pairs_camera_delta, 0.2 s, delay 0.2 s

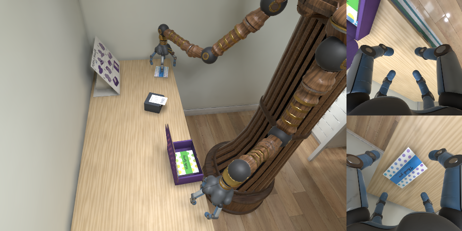R -83 -422 1772, -5 69 72, -100 -6 0, 163, tips 0 -92 179, 92 0 179, 0 91 179, -91 0 179. L 144 392 984, -35 67 65, 93 16 33, 82, tips 0 51 179, 50 0 179, 0 -51 179, -50 0 179. Base. Camera 1107, 5 -68 -73

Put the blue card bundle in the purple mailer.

R: position x=-3 y=+12 z=+23 rotation rx=+1.0 ry=-0.1 rz=+0.1 grip=+1 thumb thumb_x=+0 thumb_y=+0 thumb_z=+0 index index_x=+0 index_y=+0 index_z=+0 middle middle_x=+0 middle_y=+0 middle_z=+0 ring ring_x=+0 ring_y=+0 ring_z=+0 | L: position x=+0 y=+0 z=+0 rotation rx=+0.1 ry=+0.0 rz=+0.0 grip=+1 thumb thumb_x=+0 thumb_y=+0 thumb_z=+0 index index_x=+1 index_y=+0 index_z=+0 middle middle_x=+0 middle_y=+0 middle_z=+0 ring ring_x=+0 ring_y=+0 ring_z=+0
